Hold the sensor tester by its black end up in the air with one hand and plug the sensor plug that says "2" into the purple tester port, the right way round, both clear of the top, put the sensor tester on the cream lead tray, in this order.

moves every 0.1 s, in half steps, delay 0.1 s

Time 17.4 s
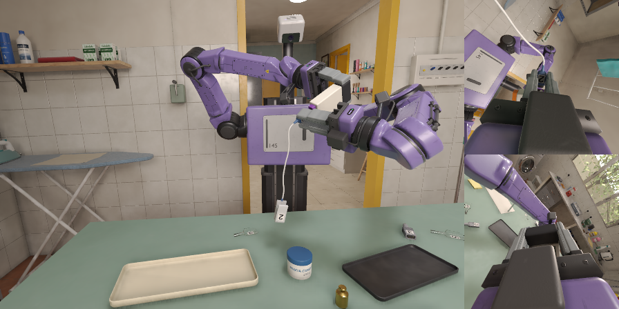C512 R571497401548534419467421448059e468464477 L540510393432481571467421448019e624506422

hold
hold
hold
hold
hold
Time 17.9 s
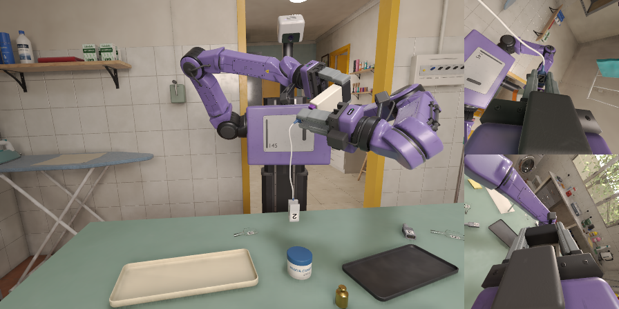C512 R571497401548534419467421448059e468464477 L540511393432481571467421448019e624506422

L501500502
L503498501501502502500
L508496503
L511494504
L513492505
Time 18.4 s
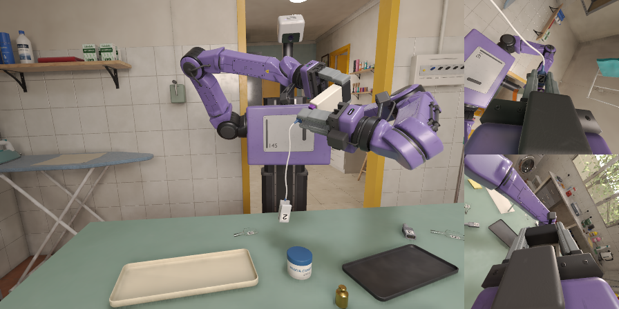C512 R571497401548534419467421448059e468464477 L541510393433480571467421448019e625506423

L516490505
L517488507
L519486506
L520486508
L521486507
